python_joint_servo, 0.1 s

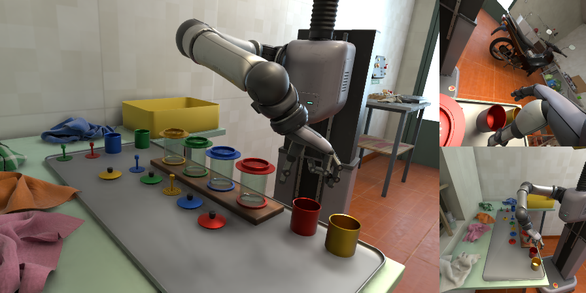R joints 102 14 71 89 -41 -58 -72, 389 128 108, -1 0 -100, -62 78 0, 77, tips 12 -6 105, 20 84 106, 6 84 105, -8 34 55. Torso joints 752. Base. Camera 910 288 327, -78 -55 -30, -59 81 6
arm.servo_j([1.786, 0.243, 1.244, 1.558, -0.715, -1.020, -1.252])
arm.gripper.move(0.077)
arm.move_thumb(0.012, -0.006, 0.105)
arm.move_index(0.020, 0.084, 0.106)
arm.move_middle(0.006, 0.084, 0.105)
arm.move_ring(-0.008, 0.034, 0.055)
torso.move(0.752)
base.move(0.000, 0.000, 0.000)

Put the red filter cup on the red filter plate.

arm.servo_j([1.736, 0.206, 1.219, 1.521, -0.733, -0.983, -1.281])
arm.move_middle(0.006, 0.085, 0.105)
arm.move_ring(-0.008, 0.034, 0.054)
